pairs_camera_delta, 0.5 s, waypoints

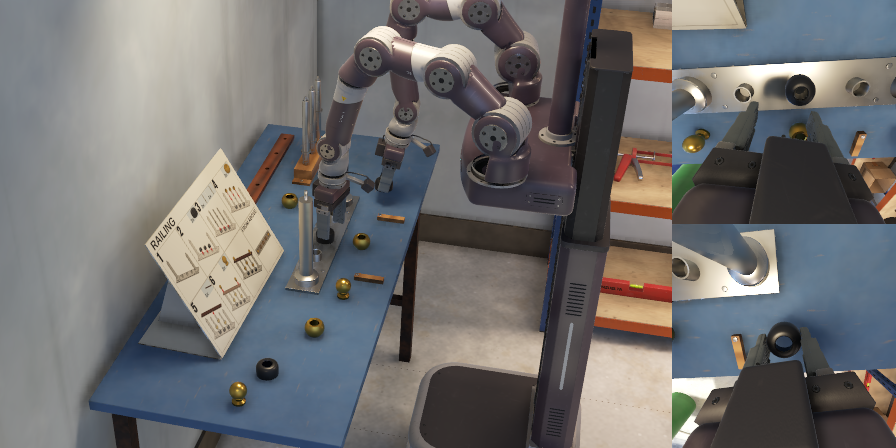R 128 -110 2678, -22 80 56, 13 -54 83, 45. L -12 4 2484, -3 83 55, 46 -48 75, 70. Base. Camera 1415, 1 -84 -54

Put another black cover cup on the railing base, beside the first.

R: position x=-71 y=+45 z=-86 rotation rx=-0.3 ry=-13.7 rz=-9.0 grip=-10 | L: position x=+31 y=+56 z=-107 rotation rx=+1.7 ry=-17.0 rz=-4.1 | base forward=+0 left=+0 turn_left=+0.0
